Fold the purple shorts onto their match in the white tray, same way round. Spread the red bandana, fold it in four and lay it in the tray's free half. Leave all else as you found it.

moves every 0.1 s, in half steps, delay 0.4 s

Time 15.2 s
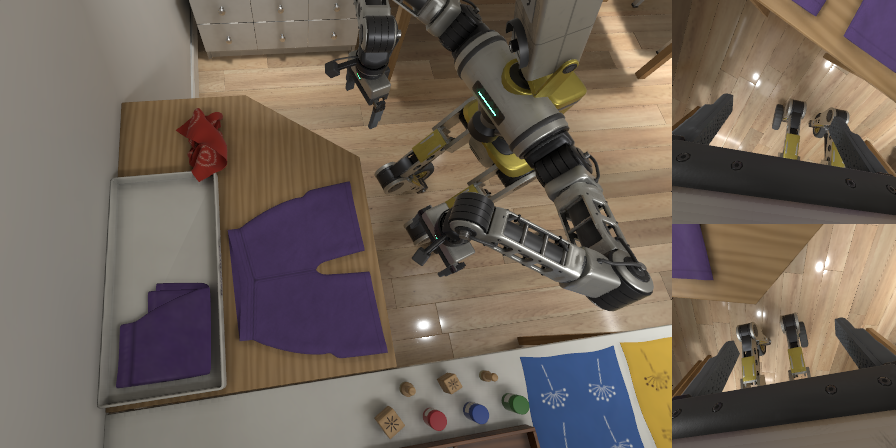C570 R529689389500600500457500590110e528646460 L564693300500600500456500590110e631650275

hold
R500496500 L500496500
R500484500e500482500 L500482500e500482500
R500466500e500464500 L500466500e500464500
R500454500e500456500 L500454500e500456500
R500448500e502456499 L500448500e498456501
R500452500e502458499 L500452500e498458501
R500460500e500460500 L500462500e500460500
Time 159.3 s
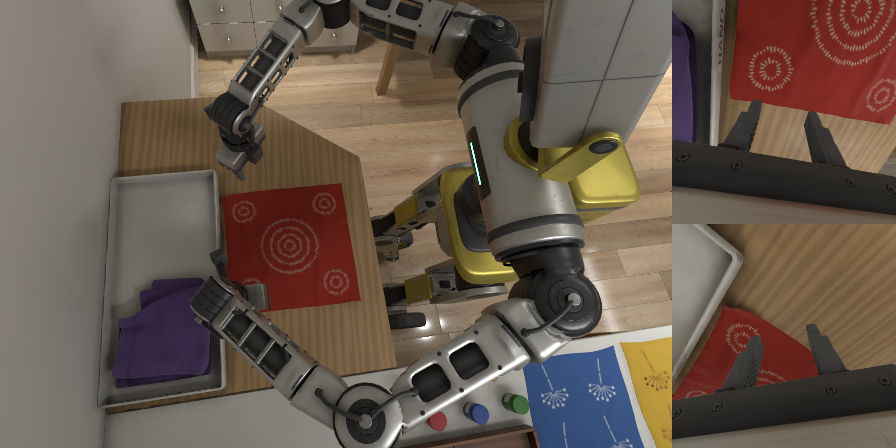C570 R462705353500600500554500584051e507629405 L469707274514599510598485513050e518636226

R523500488499528498500 L523500507498500504500
R523502488499528498500 L523502507498500504500
R525506487500528500500 L525504506498500504500
R525508487500528500500 L525504506498500504500
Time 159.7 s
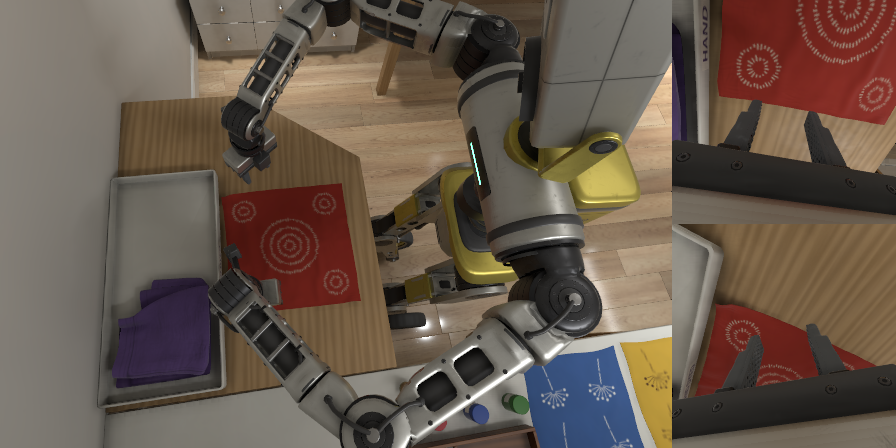C570 R467705350500600501570500571051e507629406 L475706275510599507599489513050e520635223

R525508487500526500500 L525506506495500503500
R525510487500526500500 L523506507495500503500
R525512484500528500500 L524508508498500504500e502494496
R525512484500528500500 L526510507498500504500
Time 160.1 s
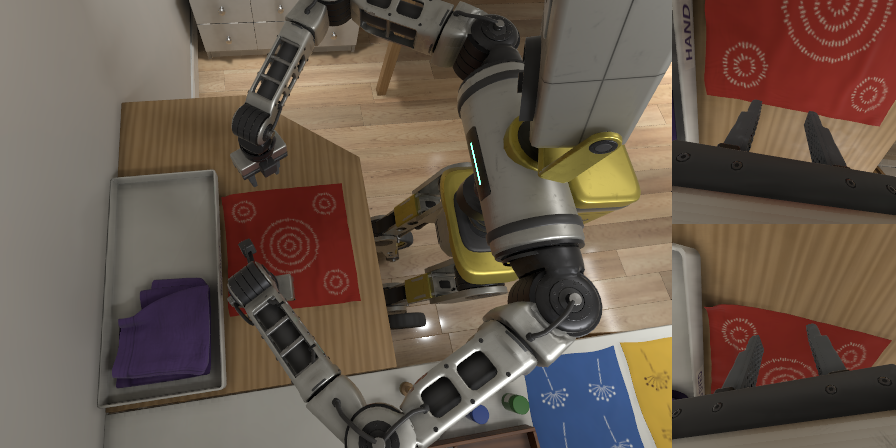C570 R472705347500600500584500555051e507629406 L480706277507600505599493513050e522634220

R525514484500526500500 L525510506498500504500
R522514486500524500500 L522512505498500504500
R519510488500522500500 L520512506498500504500
R515508490500516500500 L515508505
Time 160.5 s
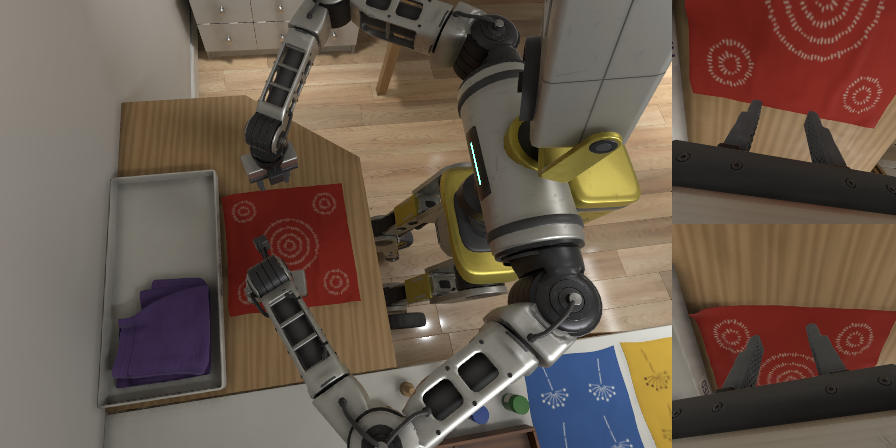C570 R476707345500600500592500539051e507630405 L484708278504600503599495513050e522634219

R512506493500510500500 L509506504498500501500
R505504497500506500500
hold
L500500500
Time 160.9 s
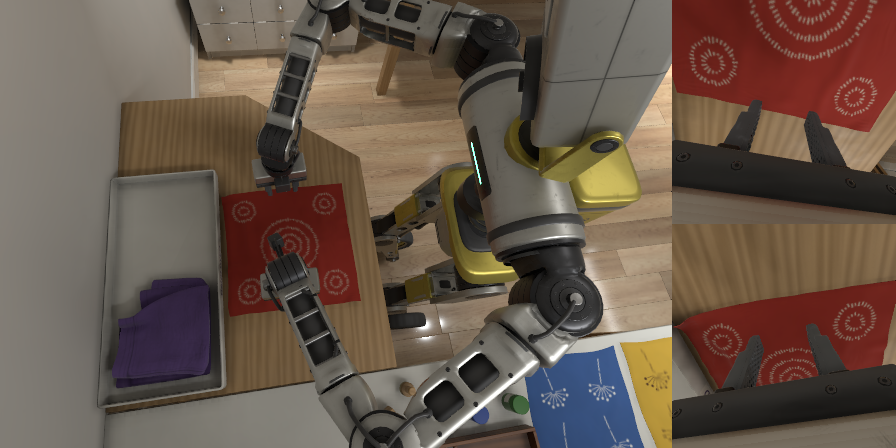C570 R482710341500600500598500518051e507632404 L490710279501600501599499513050e523634219

hold
R500500500
R500504500 L500504500
R498510501 L500510500
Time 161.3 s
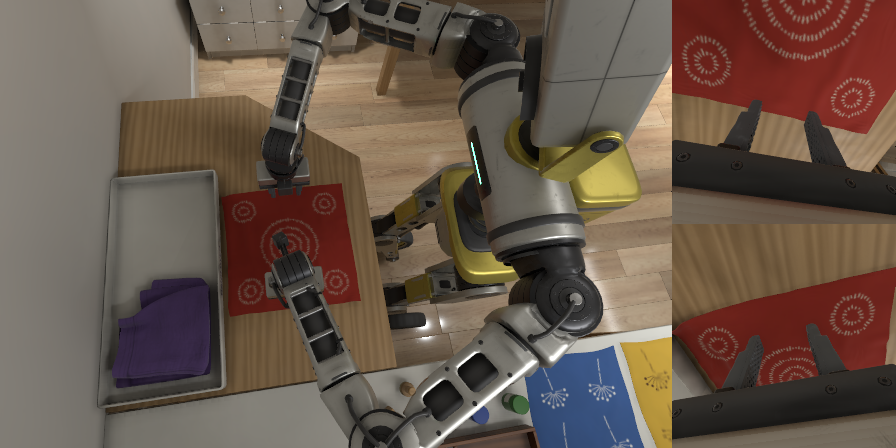C570 R484711340500600500599500513051e507632404 L491711280500600500599500513050e523635219

R498516501 L500516500
R499520503 L499522498
R498522504 L499524498
R498524504 L499522498
R498524504 L499522498
R498522501e497506492 L499522498
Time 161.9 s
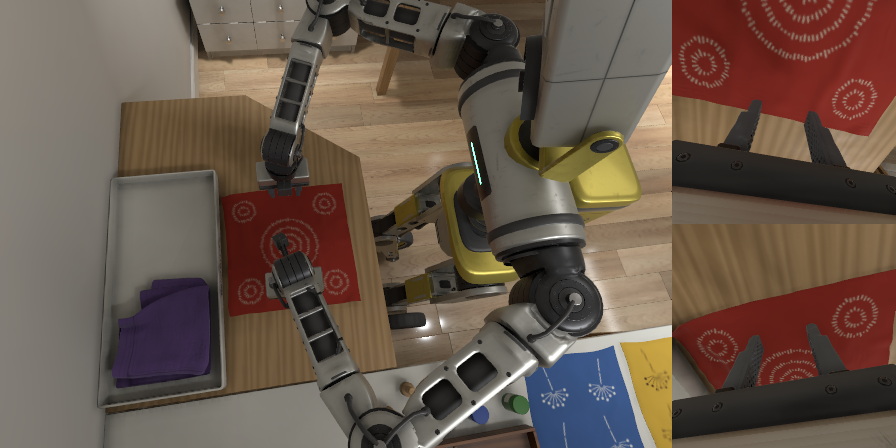C570 R483713340500600500599500513051e507633404 L491713280500600500599500513050e523636219

R498522501 L500522500
R497522502 L500522500
R499520503 L500520500
R499518503 L499516498
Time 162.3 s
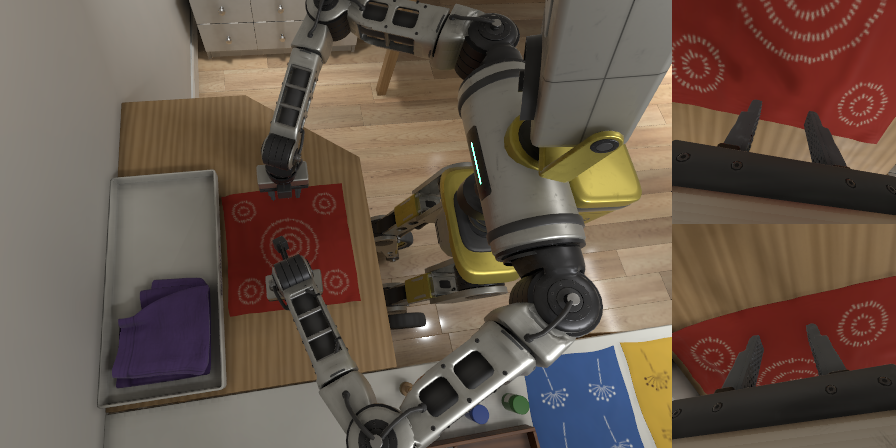C570 R483718341500600500599500513051e507636403 L491718279500600500599500513050e523639220

R498512501 L499512498
R498508501 L500510500
hold
hold
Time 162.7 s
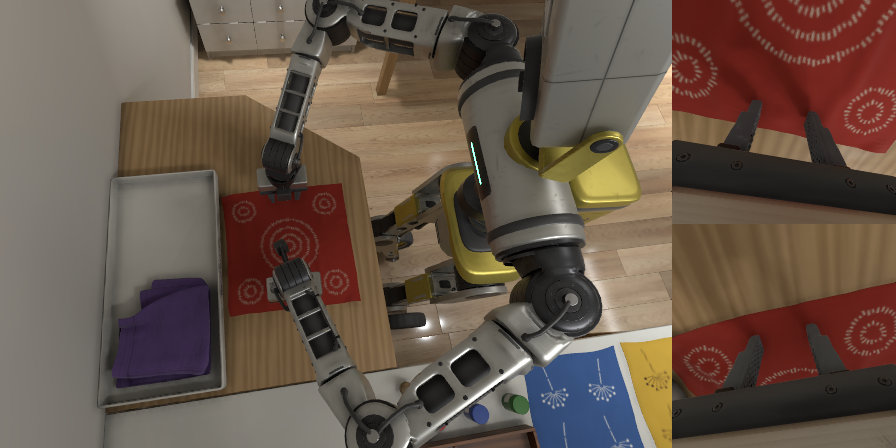C570 R482722341500600500599500513051e507638402 L491722279500600500599500513050e523641221

hold
R500504500500500500494 L500504500500500500494
hold
hold
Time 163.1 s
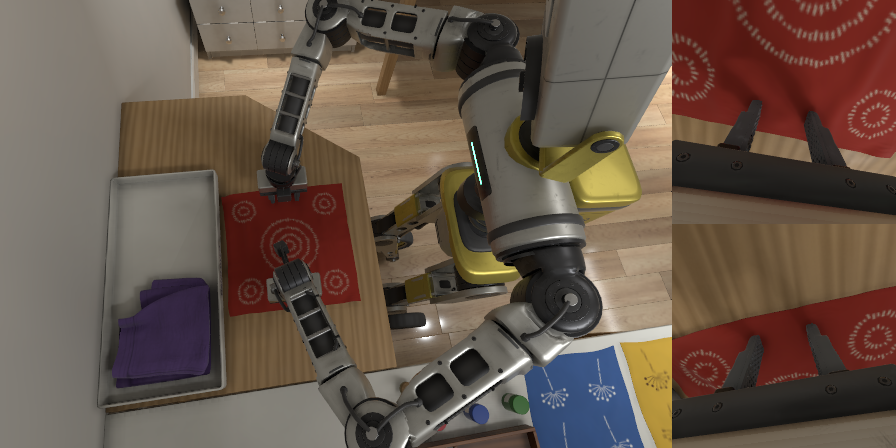C570 R482724342500600500599500513051e507639402 L491725279500600500599500513050e523642221

hold
R500504500500500500495 L500504500500500500496
hold
R501504502500500500495 L500504500500500500494
hold
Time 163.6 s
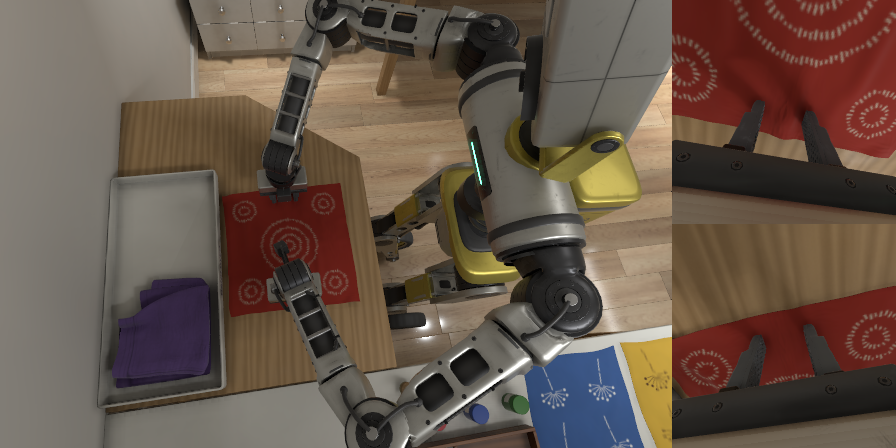C570 R482724342500600500599500513045e507639402 L491725279500600500599500513044e523642221

hold
R498504501500500500495 L500504500500500500495
hold
hold
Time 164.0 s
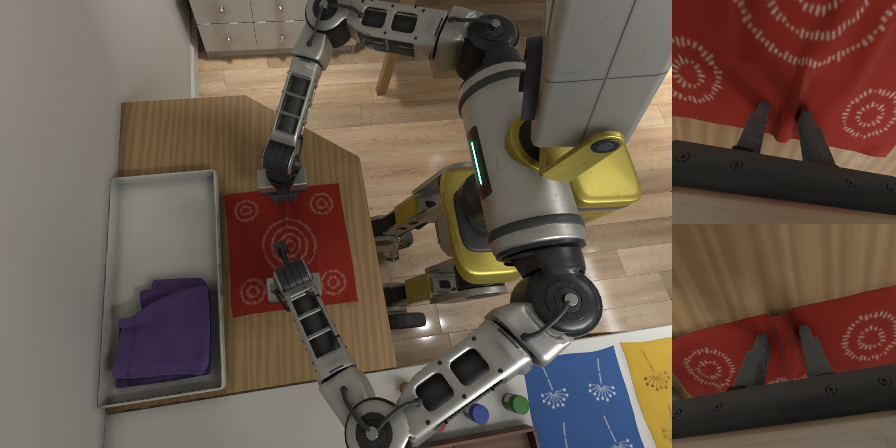C570 R482724342500600500599500513035e507639402 L491725279500600500599500513034e523642221

R500504500500500500494 L502504499502500499495
hold
hold
R501504502500500500496 L500504500500500500495
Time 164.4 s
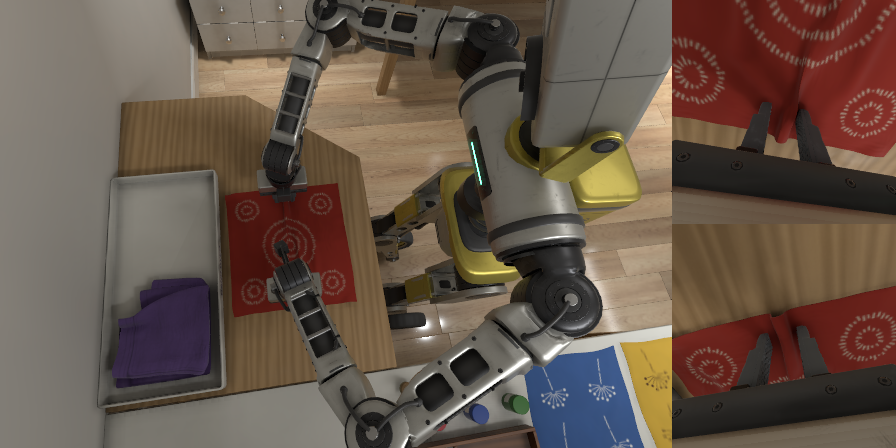C570 R482724342500600500599500513030e507639402 L491725279500600500599500513029e523642221

hold
hold
R500504500502500499494 L502504499499500498495
hold
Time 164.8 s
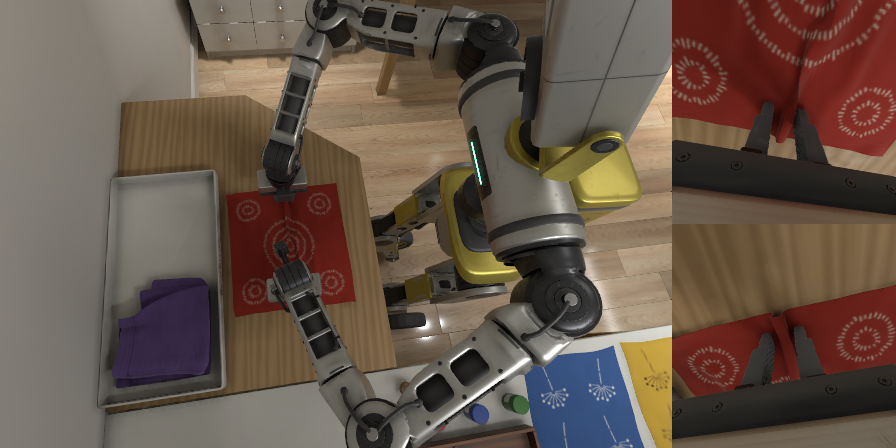C570 R482724342500600500599500513024e507639402 L491725279500600500599500513025e523642221

hold
R500504500500500500493 L500504500500500500493
R500504500500500500493 L500504500500500500493
L502504499500500500495
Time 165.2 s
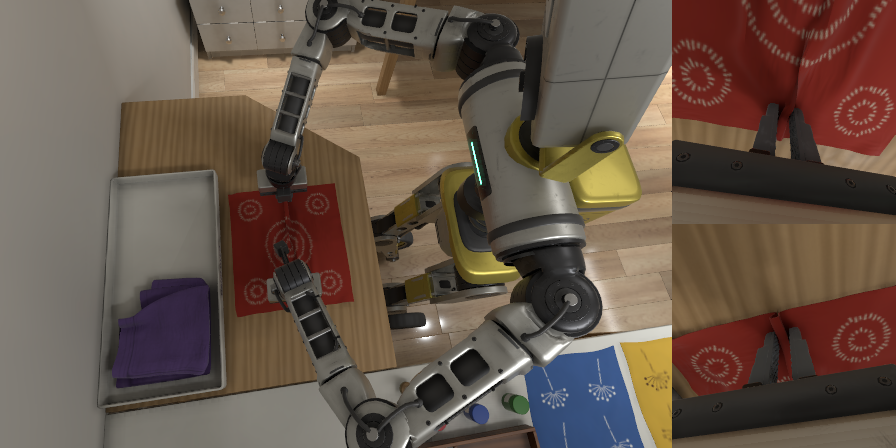C570 R482724342500600500599500513014e507639402 L491725279500600500599500513015e523642221

hold
hold
hold
hold
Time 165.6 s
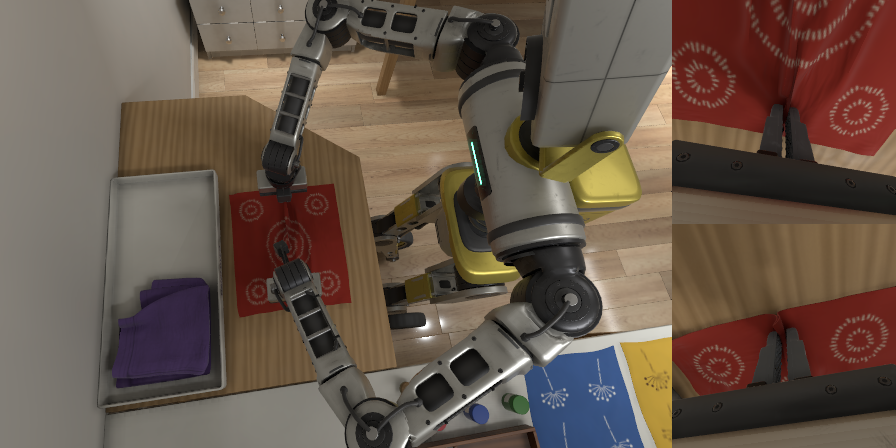C570 R482724342500600501599500513009e507639402 L491725279500600500599500513006e523642221

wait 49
R501494502 L500496500
R501484502 L500486500
R500472500 L499474498
R500464500 L502466499e498476494
R499460498 L500462500
R500460500 L500462500
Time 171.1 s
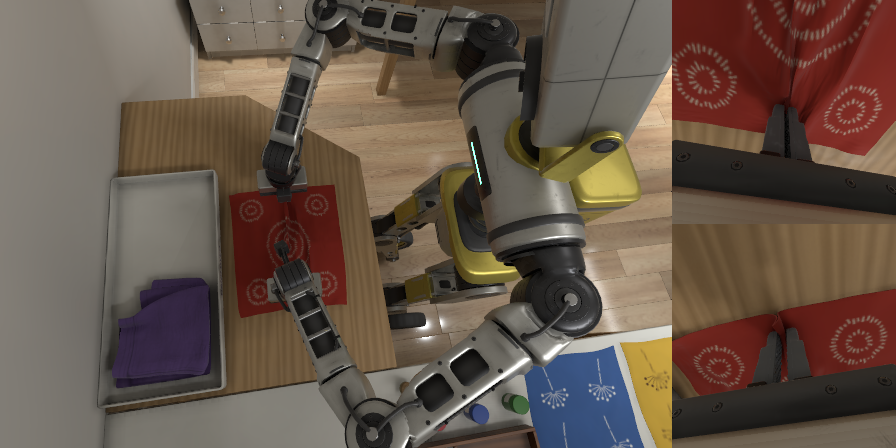C570 R482724342500600501599500513009e507638402 L491724279500600500599500513003e523642221

R500460500 L500462500
R500462500 L499464498
R497460499 L498464501
R499460498498500501500 L498464501
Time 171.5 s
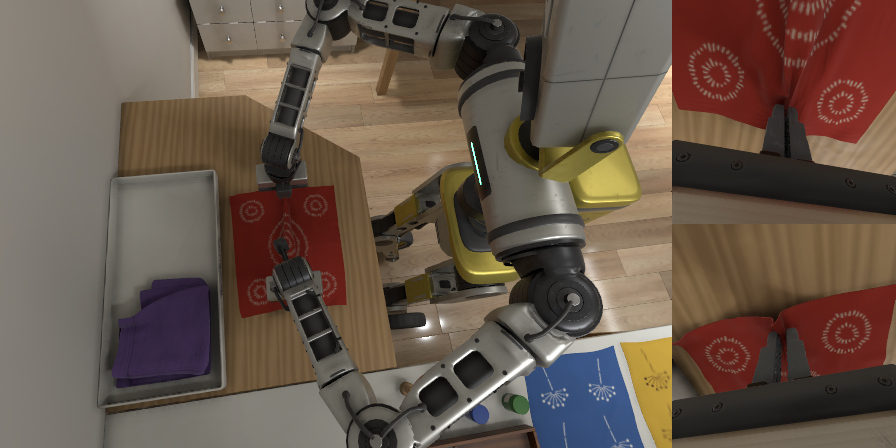C570 R482718342500600501599500513009e507635403 L491719279500600500599500513003e523638219

R497458499499500503500 L497460499499500503500
R496458500500500504500 L496458498499500506500
R493454500499500506500 L492458498499500506500
R492456498499500506500 L490460499499500506500
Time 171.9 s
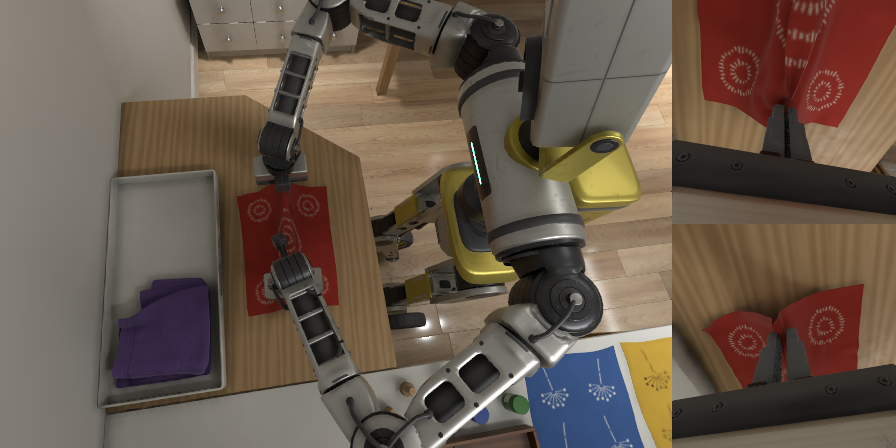C570 R482709342500600501599500513009e507630405 L491710279500600500599500513003e523634218

R490458499500500504500e501472502 L488462500499500506500e502490496
R487462499500500504500 L489464498500500504500e501476497
R486468497499500506500 L487470499500500504500
R486474497499500506500 L485474498499500506500
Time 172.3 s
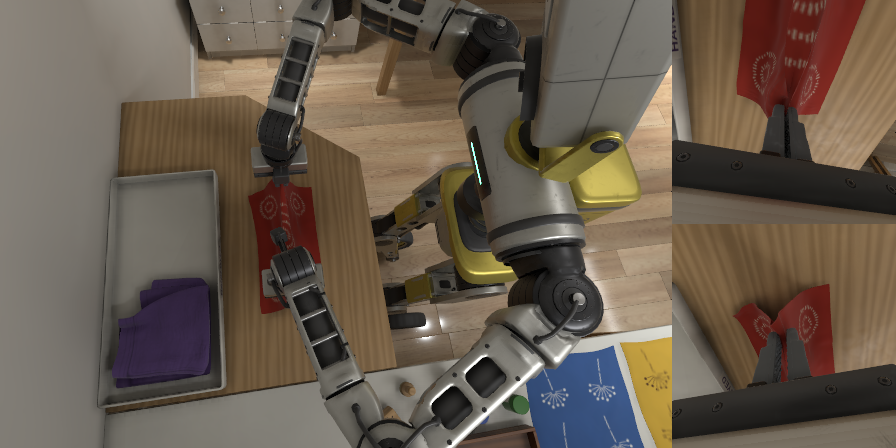C570 R481700342497600500599503513009e508626407 L490701279497600500599503513003e524630217

R482478497500500507500 L480480498498500508500
R475484497499500510500 L475484497499500510500
R466486495499500510500 L466486495499500510500
R462488496499500510500 L459488495499500510500
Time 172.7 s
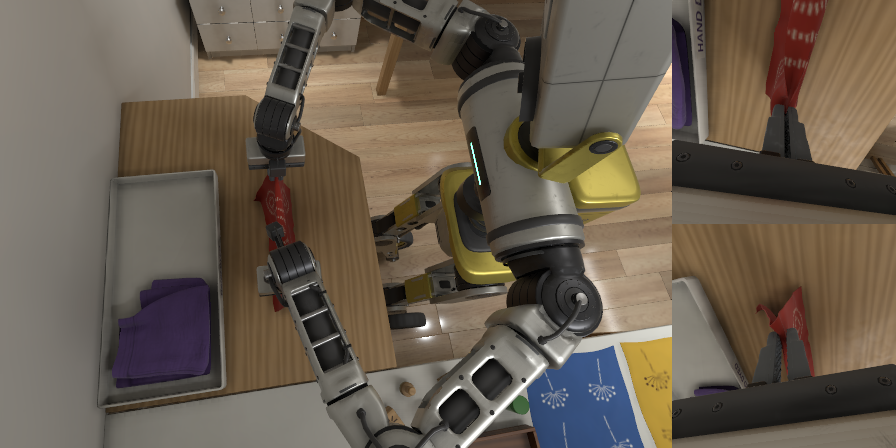C570 R479690341493600499599507513009e508621408 L487693279493600499599507513003e524625216

R459492495499500510500 L459492495499500510500
R462494496498500508500 L462494496498500508500
R471498495499500506500 L469496496498500508500
R481500496499500506500 L479498497
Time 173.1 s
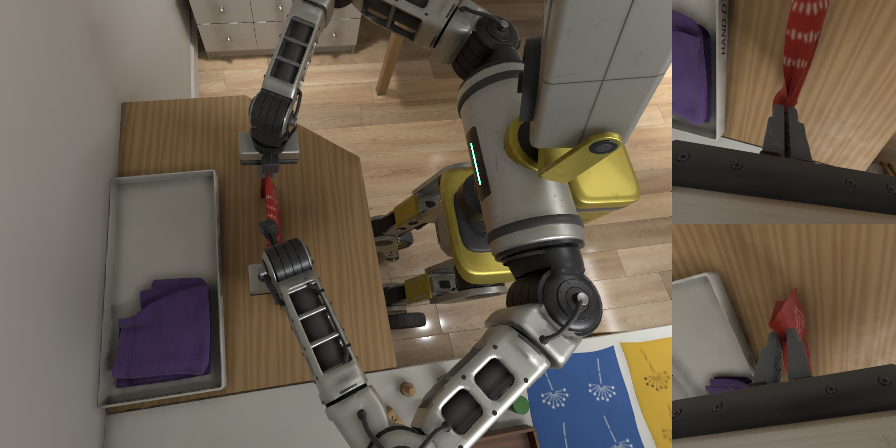C570 R474687341487599499598513513009e508620407 L483689278487599498598513513003e524624216

R490500499 L492500498
L497500499
hold
hold
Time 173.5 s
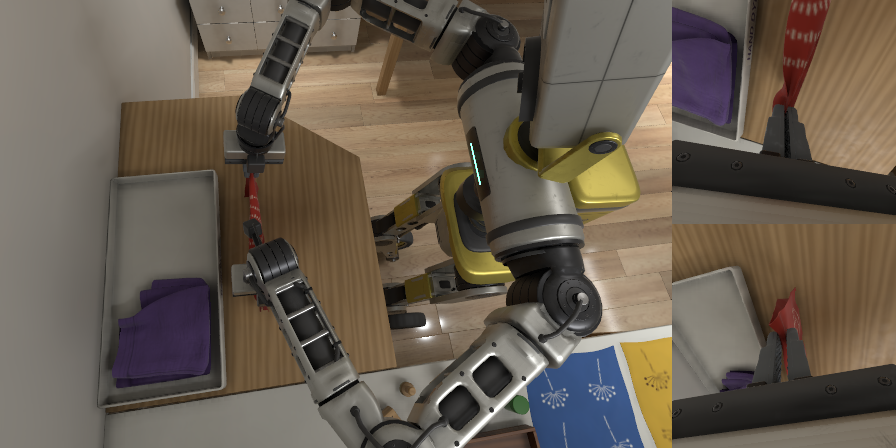C570 R465685339481598498597519513009e507620405 L473687277480598497597520513003e523623218

hold
hold
hold
hold
